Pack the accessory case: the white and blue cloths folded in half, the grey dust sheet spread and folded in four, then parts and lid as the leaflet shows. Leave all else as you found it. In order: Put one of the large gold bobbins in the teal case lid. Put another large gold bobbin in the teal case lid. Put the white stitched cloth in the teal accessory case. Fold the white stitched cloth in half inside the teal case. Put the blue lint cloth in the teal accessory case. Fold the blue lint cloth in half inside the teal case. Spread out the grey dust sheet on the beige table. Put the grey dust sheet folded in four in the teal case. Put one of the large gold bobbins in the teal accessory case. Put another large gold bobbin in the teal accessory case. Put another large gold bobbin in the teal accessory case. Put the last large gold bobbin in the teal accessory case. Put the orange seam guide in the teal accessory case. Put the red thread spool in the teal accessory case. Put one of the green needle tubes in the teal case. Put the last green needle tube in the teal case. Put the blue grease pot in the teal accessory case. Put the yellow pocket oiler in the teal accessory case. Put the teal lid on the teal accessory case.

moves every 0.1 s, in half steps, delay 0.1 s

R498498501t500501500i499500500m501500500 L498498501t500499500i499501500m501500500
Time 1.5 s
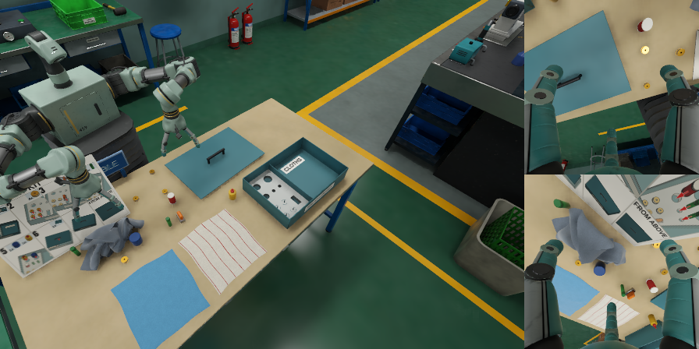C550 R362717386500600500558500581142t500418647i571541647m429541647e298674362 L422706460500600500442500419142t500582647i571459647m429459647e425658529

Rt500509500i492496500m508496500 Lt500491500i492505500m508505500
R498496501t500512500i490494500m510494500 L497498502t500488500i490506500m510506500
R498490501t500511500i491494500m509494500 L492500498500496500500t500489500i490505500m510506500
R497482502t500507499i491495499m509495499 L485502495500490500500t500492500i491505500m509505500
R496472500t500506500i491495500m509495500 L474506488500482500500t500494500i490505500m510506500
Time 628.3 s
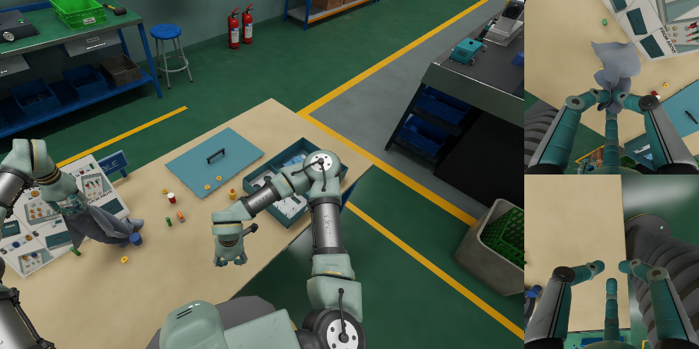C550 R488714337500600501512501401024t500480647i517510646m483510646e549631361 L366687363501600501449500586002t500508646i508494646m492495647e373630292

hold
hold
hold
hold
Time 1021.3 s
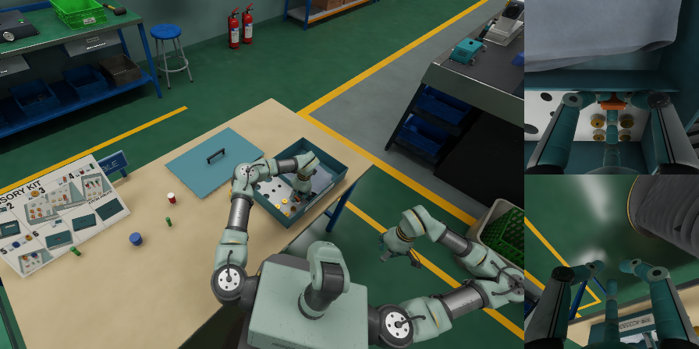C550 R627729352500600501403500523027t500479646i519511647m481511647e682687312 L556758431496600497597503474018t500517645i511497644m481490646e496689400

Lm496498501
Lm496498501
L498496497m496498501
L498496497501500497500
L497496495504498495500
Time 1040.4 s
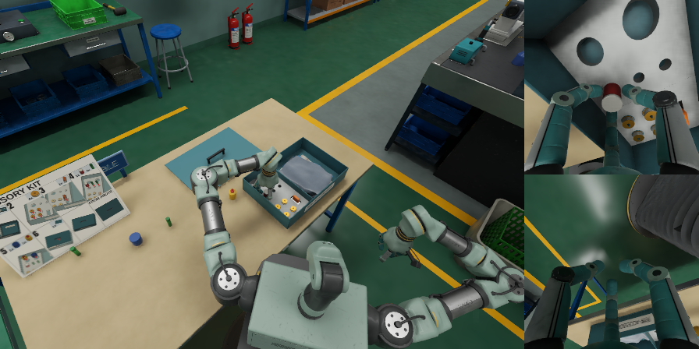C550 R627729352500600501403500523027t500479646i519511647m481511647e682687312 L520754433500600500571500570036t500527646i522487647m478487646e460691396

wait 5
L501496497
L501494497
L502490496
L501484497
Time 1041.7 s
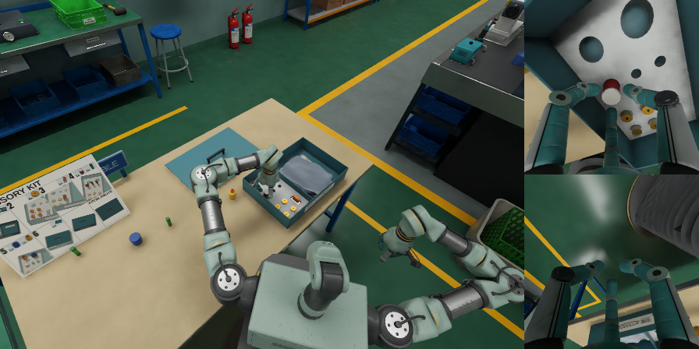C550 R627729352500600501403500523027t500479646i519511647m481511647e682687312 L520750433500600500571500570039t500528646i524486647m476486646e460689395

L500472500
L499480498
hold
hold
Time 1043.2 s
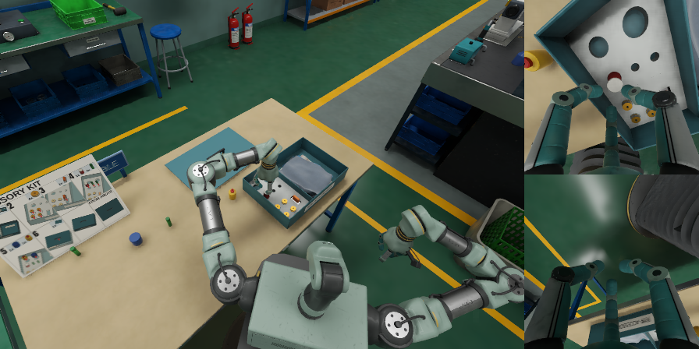C550 R627729352500600501403500523027t500479646i519511647m481511647e682687312 L518740432500600500571500570031t500524646i520489646m480488646e459683394

L423460457
L406470449
L396476445
L390484442
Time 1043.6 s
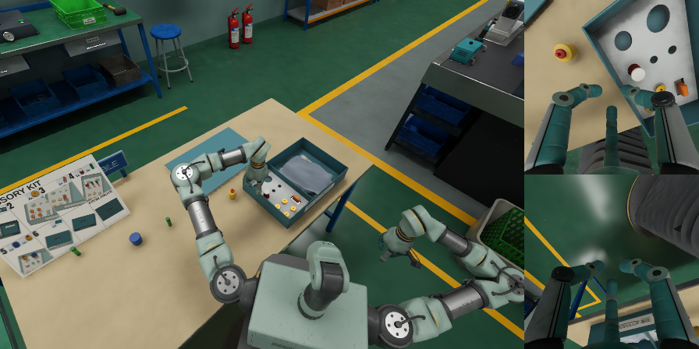C550 R627729352500600501403500523027t500479646i519511647m481511647e682687312 L505734425500600501571499570033t500525647i521487647m479488647e447679389

L386488444
L383496447
L381498450
L379504452
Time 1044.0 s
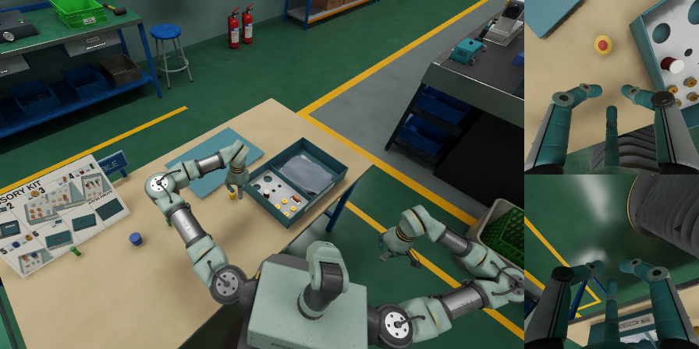C550 R627729352500600501403500523027t500479646i519511647m481511647e682687312 L486732417500600501571499570033t500525647i521487647m479488647e430679377

L380504453
L380504453
L378504454
L378504454
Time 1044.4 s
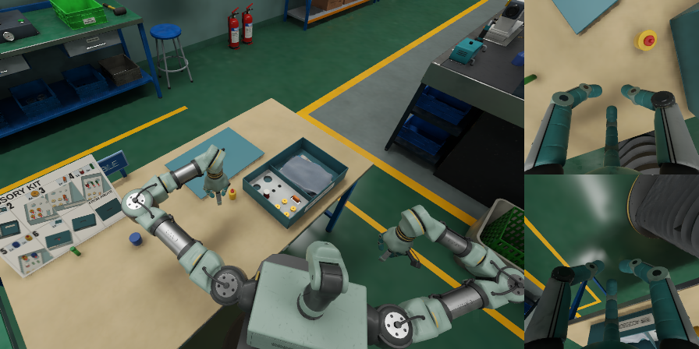C550 R627729352500600501403500523027t500479646i519511647m481511647e682687312 L465733410500600501571499570033t500525647i521487647m479488647e416683363

L378504454
L380504453
L380506453
L384508456
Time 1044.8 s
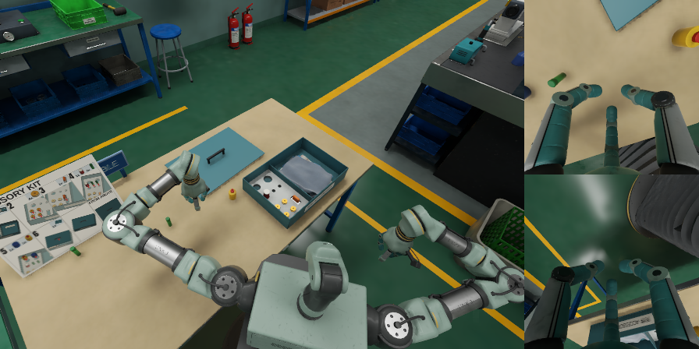C550 R627729352500600501403500523027t500479646i519511647m481511647e682687312 L444734403501600500571499570033t500525647i521487647m479488647e407688347

L389510457
L404516464
L417522470
L432530479
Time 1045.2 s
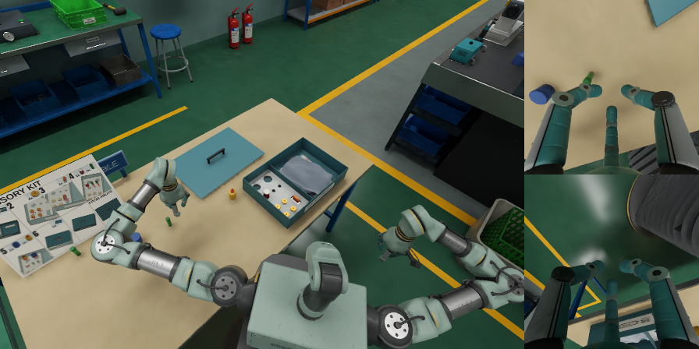C550 R627729352500600501403500523027t500479646i519511647m481511647e682687312 L426737397501600500571499570033t500525647i521487647m479488647e401694334

L444534483
L456532487
L467524490
L480514494
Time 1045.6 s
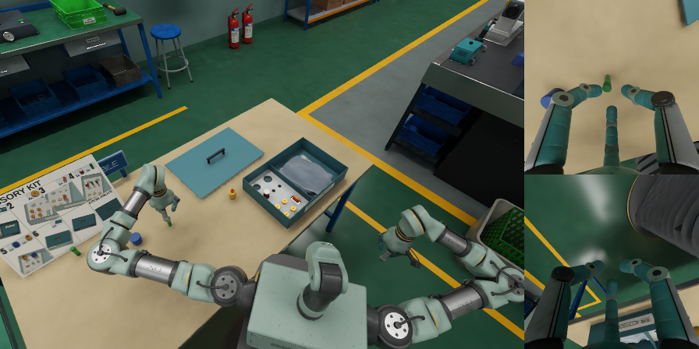C550 R627729352500600501403500523027t500479646i519511647m481511647e682687312 L417743394500600500571500570033t500525647i521487647m479488647e400697328

L490506495
hold
hold
hold
hold
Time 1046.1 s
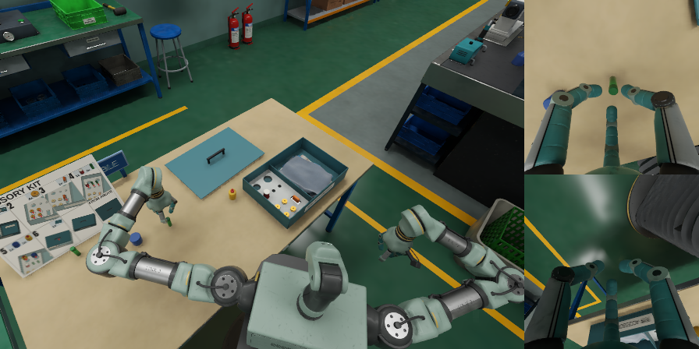C550 R627729352500600501403500523027t500479646i519511647m481511647e682687312 L414744394500600500571500570033t500525647i521487647m479488647e400698326

hold
L503496498
L503494498
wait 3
L503500498t500499500i499501500m501500500
L503506498t500495498i494504498m505503498
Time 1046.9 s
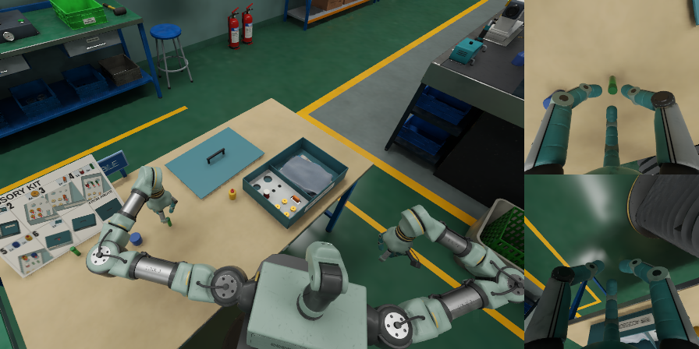C550 R627729352500600501403500523027t500479646i519511647m481511647e682687312 L415744394500600500571500570033t500525647i521487647m479488647e400698326

L504516495t500499500i499501500m501501500
L504526495
L504528495m499499501e502510499
L504528495
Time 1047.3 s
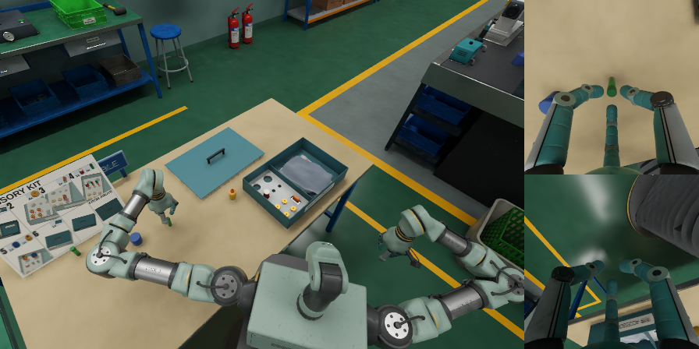C550 R627729352500600501403500523027t500479646i519511647m481511647e682687312 L415748394500600500571500570029t500523647i519489647m480489646e400698326

L502522496
L502518496
L501512497
L501508497
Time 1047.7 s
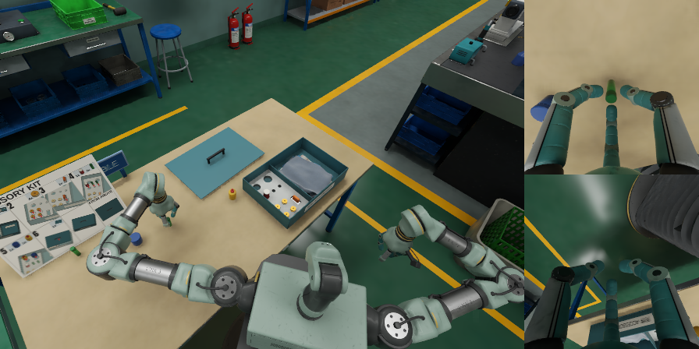C550 R627729352500600501403500523027t500479646i519511647m481511647e682687312 L416752393500600500571500570030t500523647i520489647m480489647e400700325

hold
hold
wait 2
Lt500494500i495503500m505503500
hold
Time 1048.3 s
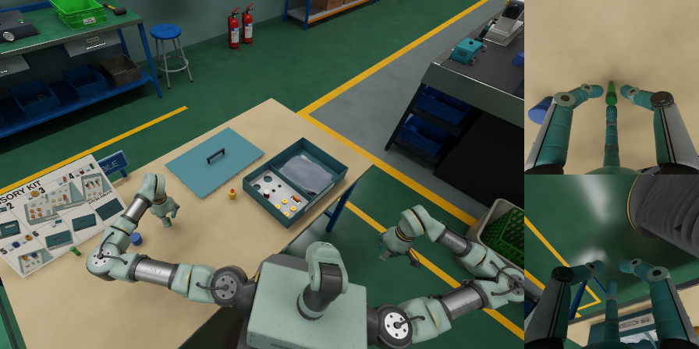C550 R627729352500600501403500523027t500479646i519511647m481511647e682687312 L415753393500600500571500570030t500523647i520489647m480489647e400700325

Lt500494500i495503500m505503500
Lt500494500i495503500m505503500
Lt500495500i495503500m505503500
Lt500494500i495503500m505503500
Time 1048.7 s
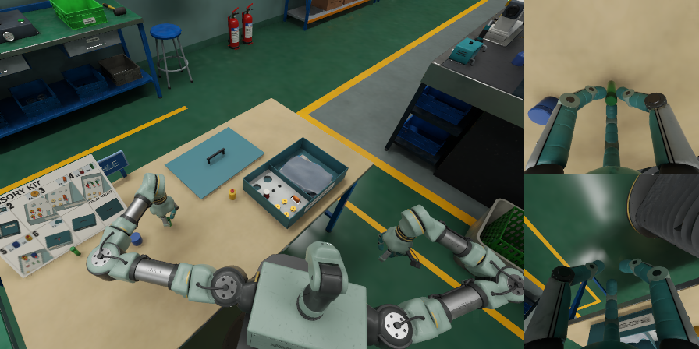C550 R627729352500600501403500523027t500479646i519511647m481511647e682687312 L415753393500600500571500570016t500516647i514492647m486492647e400700325

Lt500497499i496502498m504502498
Lt500495497i493504496m507504496
Li493504495
Lm506504496
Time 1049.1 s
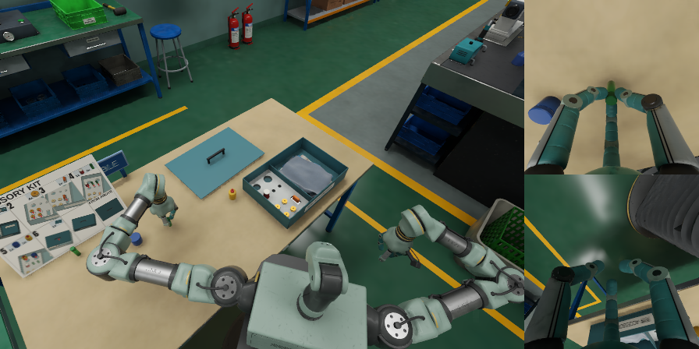C550 R627729352500600501403500523027t500479646i519511647m481511647e682687312 L416753393500600500571500570013t500514647i513492648m487493647e400700325

hold
hold
hold
hold
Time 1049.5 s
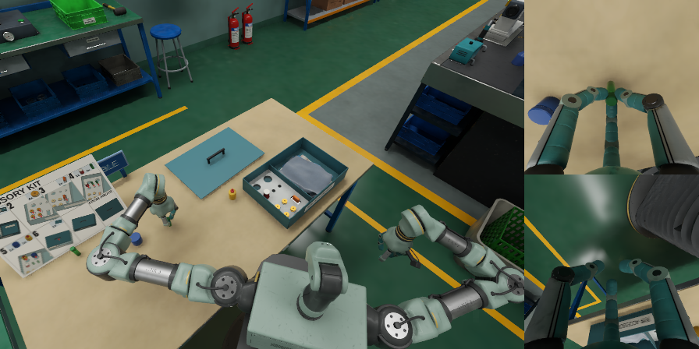C550 R627729352500600501403500523027t500479646i519511647m481511647e682687312 L415753393500600500571500570013t500514647i513493647m487493647e400700325

L502494499
L502488499i495504497m506503497
L502482499
L503474498
L506468498
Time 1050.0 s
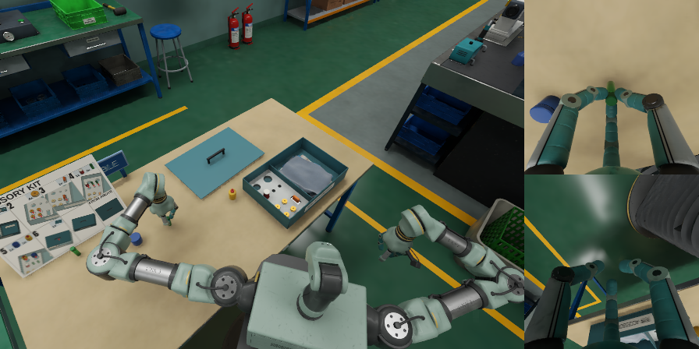C550 R627729352500600501403500523027t500479646i519511647m481511647e682687312 L416751393500600500571500570013t500514647i513493647m488493647e400700325

L518458503
L530448507
L546438513
L558432517
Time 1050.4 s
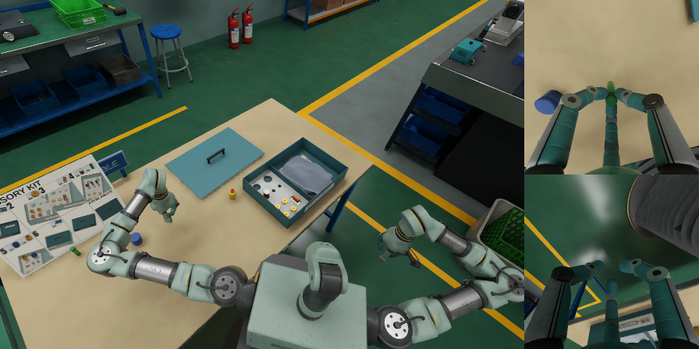C550 R627729352500600501403500523027t500479646i519511647m481511647e682687312 L419745394500600500571500570013t500514647i513493647m488492647e400699327

L573436522
L585444526
L599458532
L609468537
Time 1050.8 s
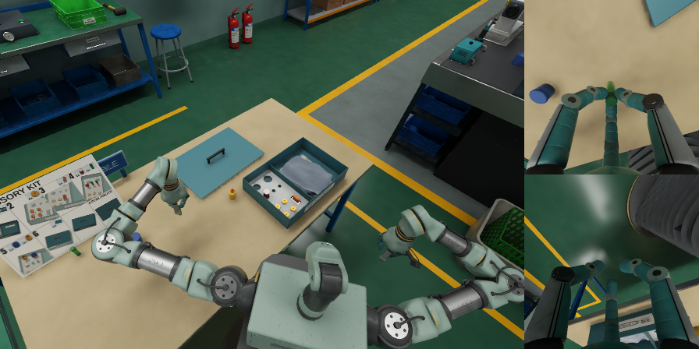C550 R627729352500600501403500523027t500479646i519511647m481511647e682687312 L431735398500600500571500570013t500514647i513493647m488492647e402694335

L616476540i494503497m505504497
L618480543e543452589
L620480542e549454592
L620480542
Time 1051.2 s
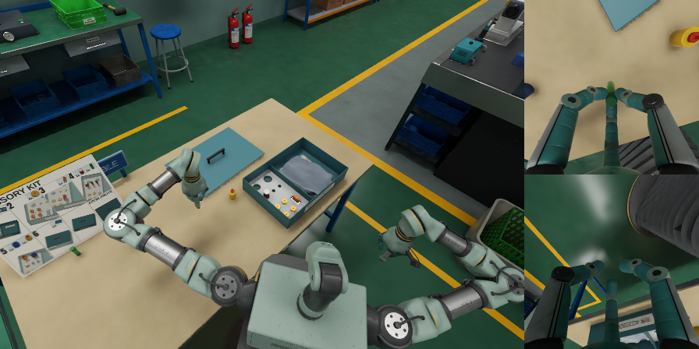C550 R627729352500600501403500523027t500479646i519511647m481511647e682687312 L450731405500600500571500570013t500514647i513493646m487493646e407688348

L618480541
L620482542
L618482543
L618480543
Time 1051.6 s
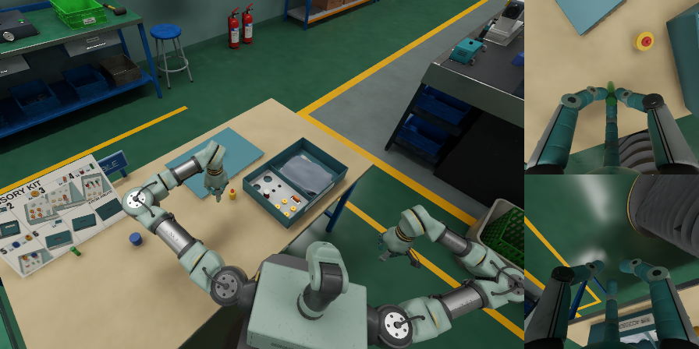C550 R627729352500600501403500523027t500479646i519511647m481511647e682687312 L470728412499600500571500570013t500514647i513493646m487493646e417681363

L618482543
L616484544
L611490548
L606494551
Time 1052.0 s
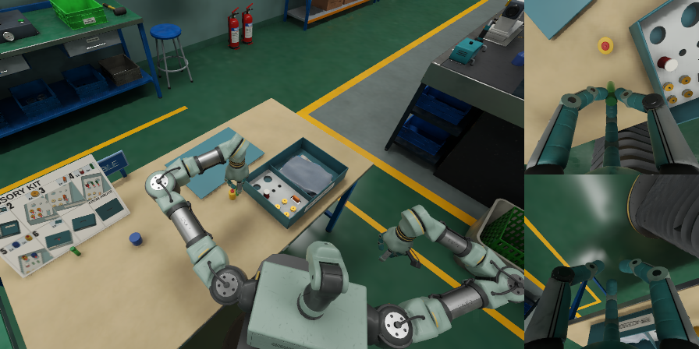C550 R627729352500600501403500523027t500479646i519511647m481511647e682687312 L490726419500600500571500570013t500514647i513493646m487493646e431677377

L599498555
L598500556
L596500557
L595502556
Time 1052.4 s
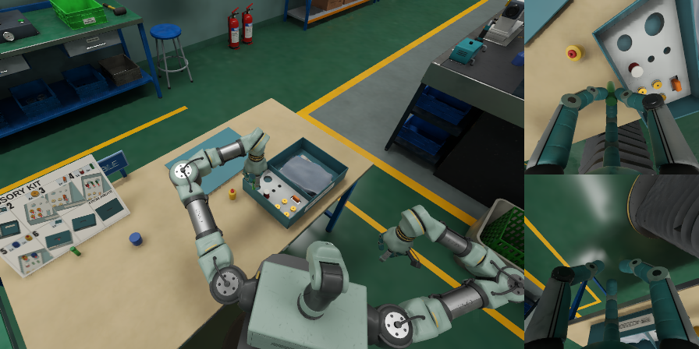C550 R627729352500600501403500523027t500479646i519511647m481511647e682687312 L507726429500600500571500570013t500514647i513493646m487493646e447675388

L591508553
L583516549
L569530541
L552542533
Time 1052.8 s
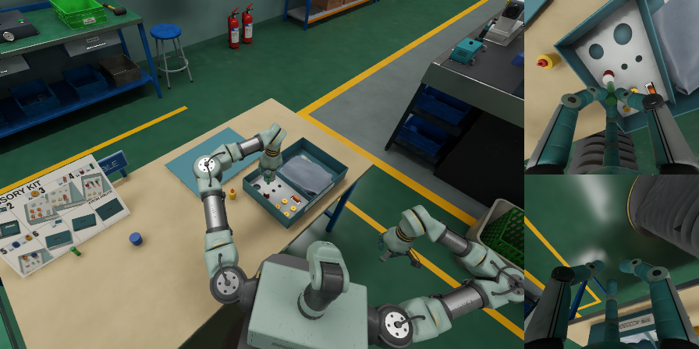C550 R627729352500600501403500523027t500479646i519511647m481511647e682687312 L523728437500600500571500570013t500514647i513493646m487493646e465675395

L534548523
L520548513
L509544506
L503540501
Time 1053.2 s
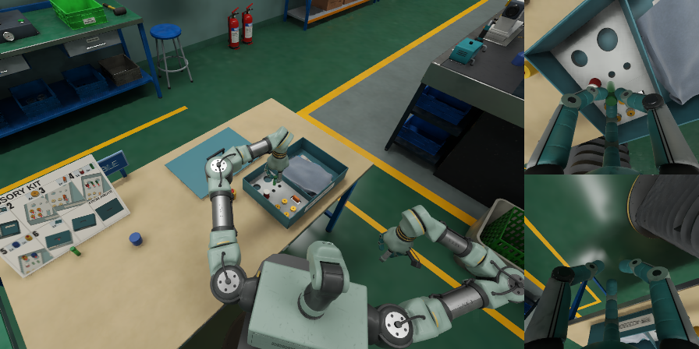C550 R627729352500600501403500523027t500479646i519511647m481511647e682687312 L529736441500600500571500570013t500514647i513493646m487493646e473680398

L500532500
L499528498
L499518498
L498510497
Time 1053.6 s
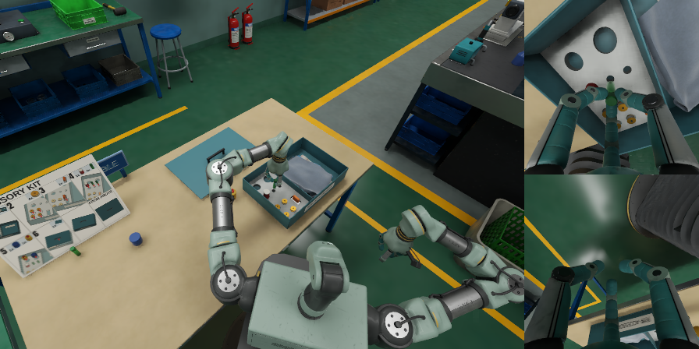C550 R627729352500600501403500523027t500479646i519511647m481511647e682687312 L530742442500600500571500570013t500514647i513493646m487493646e474684398

hold
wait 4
L496498498
L494498499
hold
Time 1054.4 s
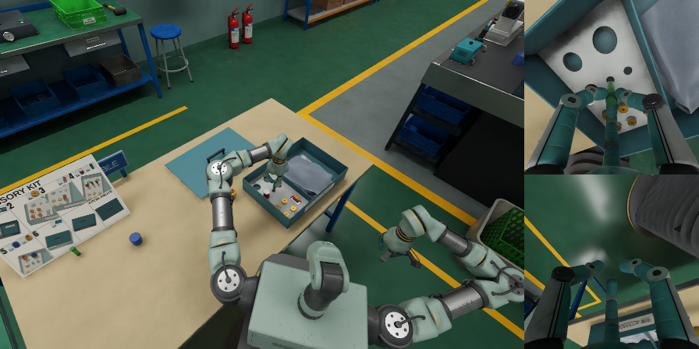C550 R627729352500600501403500523027t500479646i519511647m481511647e682687312 L529743442500600500571500570013t500514647i513493646m487493646e473685399

hold
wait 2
L499500498
L499502498
L499506498
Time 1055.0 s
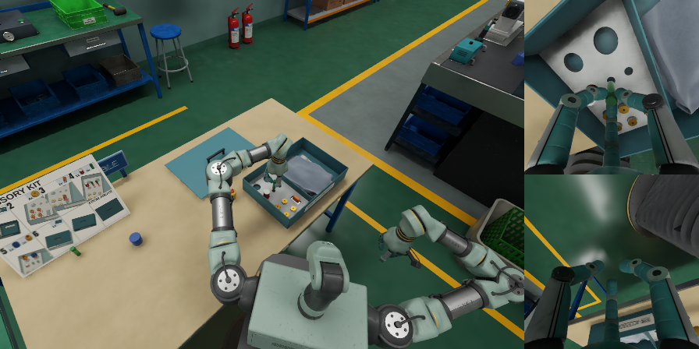C550 R627729352500600501403500523027t500479646i519511647m481511647e682687312 L529743442500600500571500570013t500514647i513493646m487493646e473685398

L499508498
L499510498
L499510498t500494497i495503498m504503498
L499510498
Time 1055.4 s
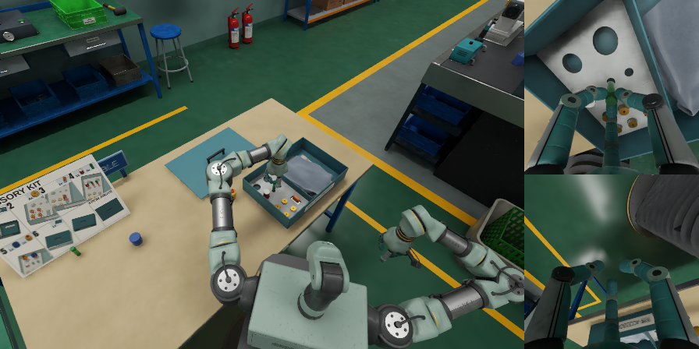C550 R627729352500600501403500523027t500479646i519511647m481511647e682687312 L529745442500600500571500570013t500514647i513493646m487493646e473686399

L497508499
L497508499
L497506499
L498506497
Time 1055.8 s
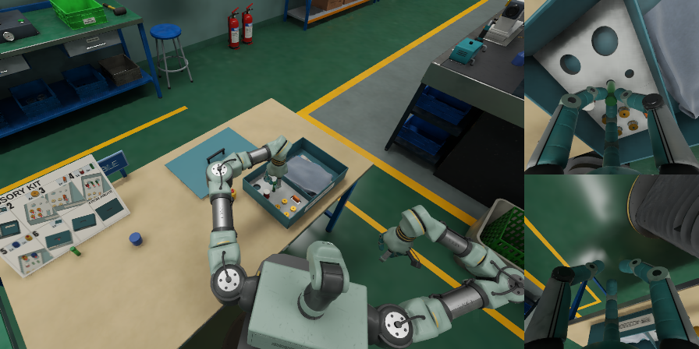C550 R627729352500600501403500523027t500479646i519511647m481511647e682687312 L529747442500600500571500570013t500513646i513492647m487492647e473687399

L498506497
L498504497
L499502498
L499500498
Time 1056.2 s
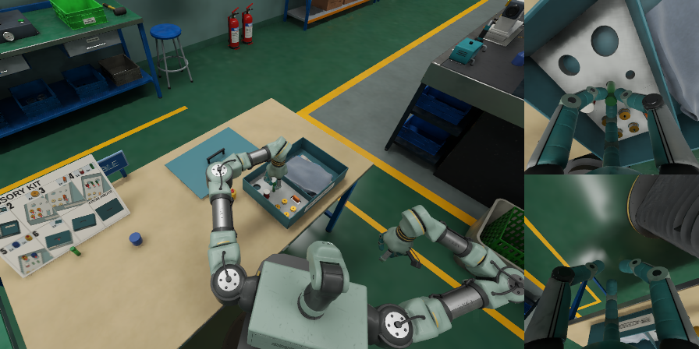C550 R627729352500600501403500523027t500479646i519511647m481511647e682687312 L529748442500600500571500570013t500513646i513492647m487492647e473688399

hold
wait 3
L498500497
L498502497
L496506498
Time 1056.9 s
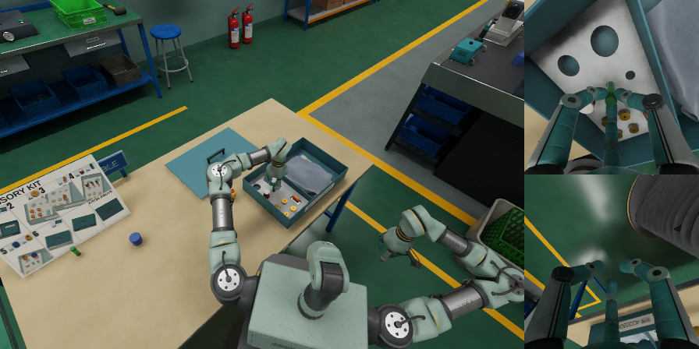C550 R627729352500600501403500523027t500479646i519511647m481511647e682687312 L529749442500600500571500570013t500513646i513492647m487492647e473688399

L497506499
L497508499
L499506498
L499508498
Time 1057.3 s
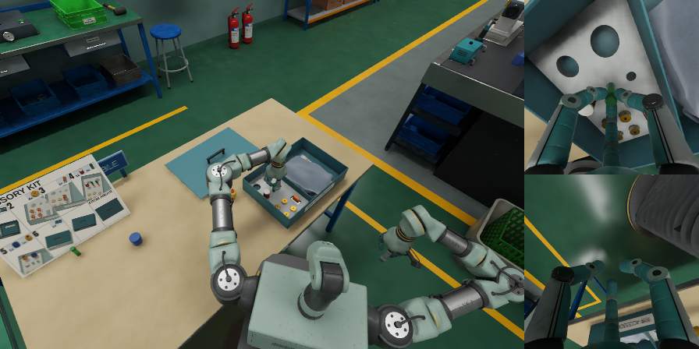C550 R627729352500600501403500523027t500479646i519511647m481511647e682687312 L529750442500600500571500570013t500513646i513492647m487492647e473689399

L499506498
L499508498
hold
L498504497
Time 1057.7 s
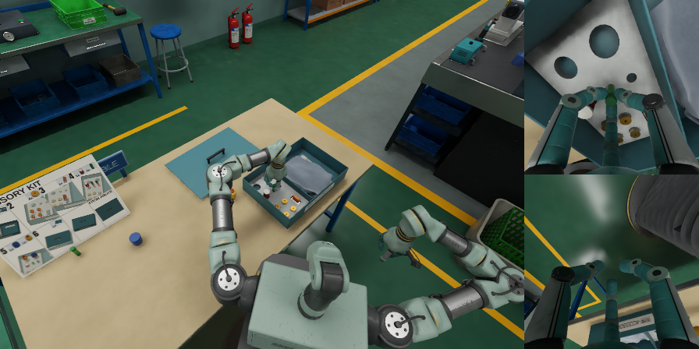C550 R627729352500600501403500523027t500479646i519511647m481511647e682687312 L529751442500600500571500570013t500513646i513492647m487492647e473690399

hold
Lt500496498i494504497m505503498
hold
hold
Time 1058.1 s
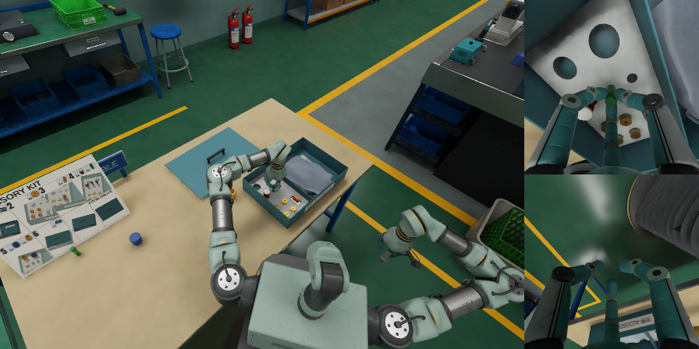C550 R627729352500600501403500523027t500479646i519511647m481511647e682687312 L529752442500600500571500570013t500513646i513492647m487492647e473690399

Lt500498499i497502499m503501499
Lt500499500i500500501m500500499
Lt500501500i501499500m499499500
Lt500503500i502499500m497499500
Lt500504500i503498499m496498500
Lt500506500i505497500m495497500
Lt500505500i504498500m496498500
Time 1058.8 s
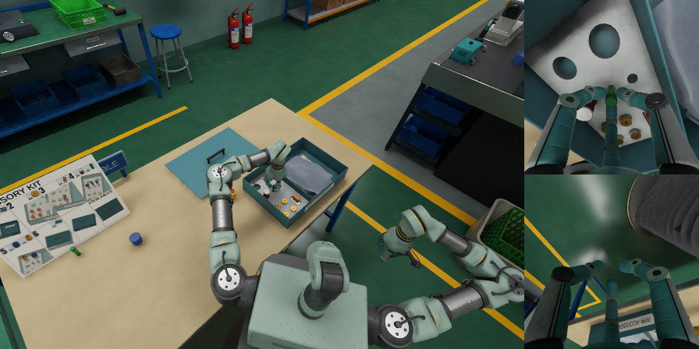C550 R627729352500600501403500523027t500479646i519511647m481511647e682687312 L529752442500600500571500570020t500517647i516490647m484490647e473691399

Lm498499500
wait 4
L499496498
hold
L499494498
L499494498
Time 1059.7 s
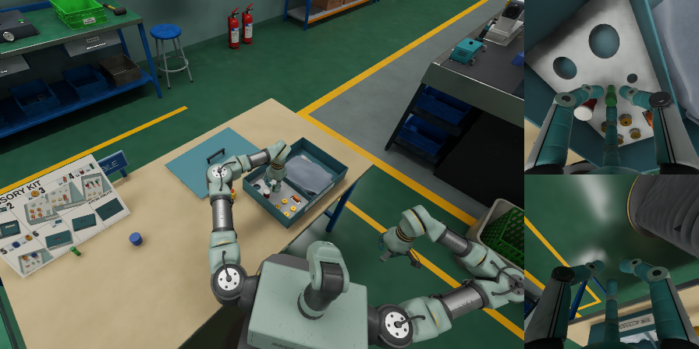C550 R627729352500600501403500523027t500479646i519511647m481511647e682687312 L529752442500600500571500570027t500522647i519489647m481489647e473690399

L499486498
L498478497
L498468497
L498464497
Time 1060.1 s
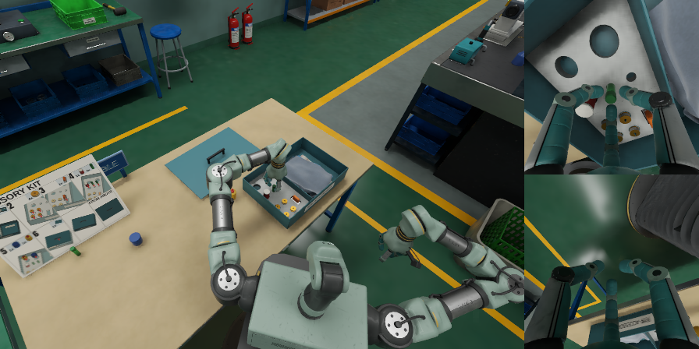C550 R627729352500600501403500523027t500479646i519511647m481511647e682687312 L529750442500600500571500570027t500522647i519489647m481489647e473689399

L497464499
L497472499
L499482498
hold
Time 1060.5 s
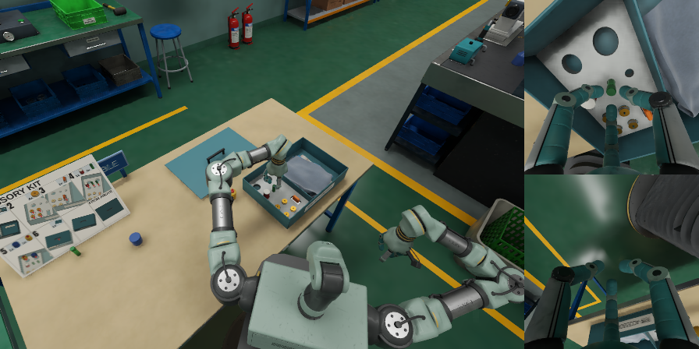C550 R627729352500600501403500523027t500479646i519511647m481511647e682687312 L529745442500600500571500570027t500522647i519489647m481489647e473686399

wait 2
L496496498t500502500i502499500m498499500
L495492496
L487484491500496500500t500502500
L480474487500490500500
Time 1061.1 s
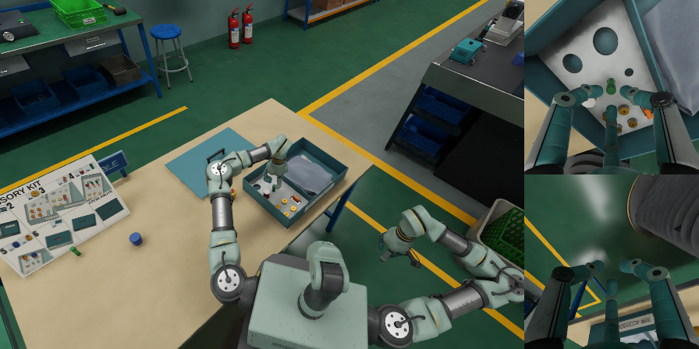C550 R627729352500600501403500523027t500479646i519511647m481511647e682687312 L529744442500600500571500570030t500523647i520488647m480488647e473685399

L467462478500484500500
L455452470500480500500
L439450461500476500500
L425456453499474498500
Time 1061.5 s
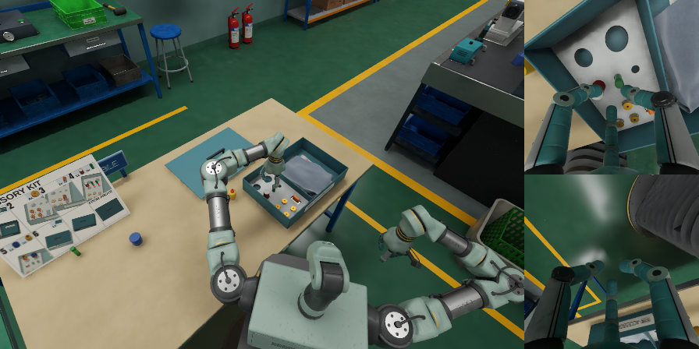C550 R627729352500600501403500523027t500479646i519511647m481511647e682687312 L525739439500600500566500575032t500524647i521488647m479488647e468682397

L410466444499472498500
L399476439499470498500
L391482434500470500500
L389484431498470501500
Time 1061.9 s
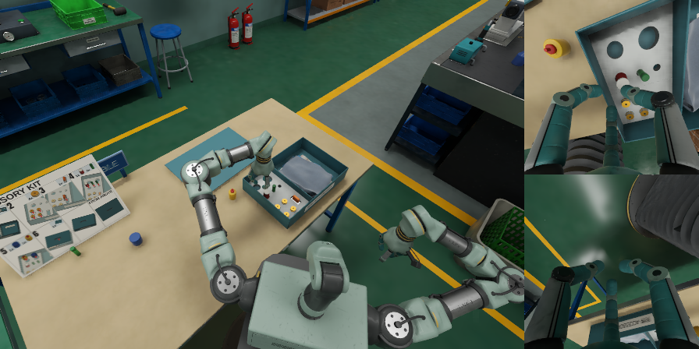C550 R627729352500600501403500523027t500479646i519511647m481511647e682687312 L511733431501600500553499585032t500524647i521488647m479488647e452680391

L387486430498470501500
L386490433498468501500
L383494435501468502500
L379498437501468502500
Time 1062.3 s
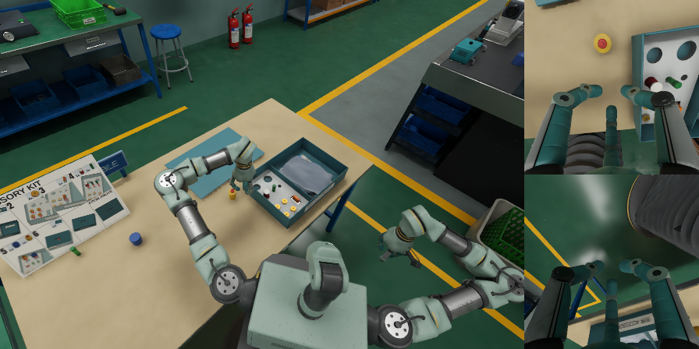C550 R627729352500600501403500523027t500479646i519511647m481511647e682687312 L492731421500600501537499593032t500524647i521488647m479488647e434680380

L376500436501468502500
L376502439501468502500
L376502439501468502500
L376502439501468502500
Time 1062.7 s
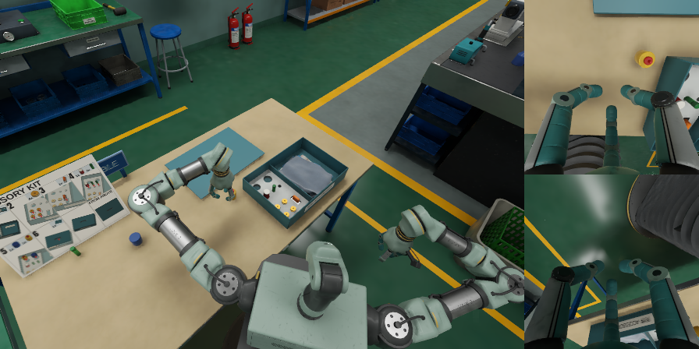C550 R627729352500600501403500523027t500479646i519511647m481511647e682687312 L471731411500600502519498598032t500524647i521488647m479488647e418683365

L376502439501468502500
L376502439499466503500
L376502439499466503500
L376502439499468503500
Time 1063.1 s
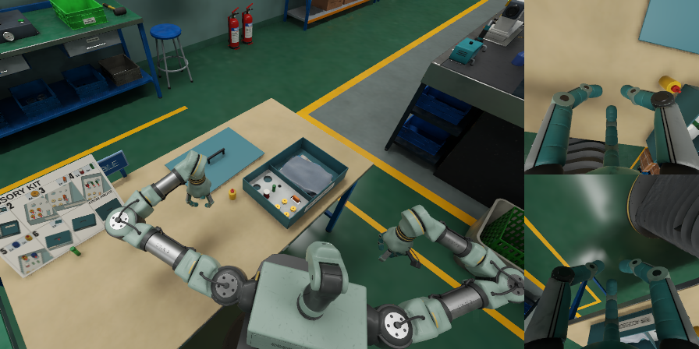C550 R627729352500600501403500523027t500479646i519511647m481511647e682687312 L450732401499600502500498600032t500524647i521488647m479488647e407689347

L376504439502468503500
L376504439502468503500
L376502439502468503500
L376502439501468502500
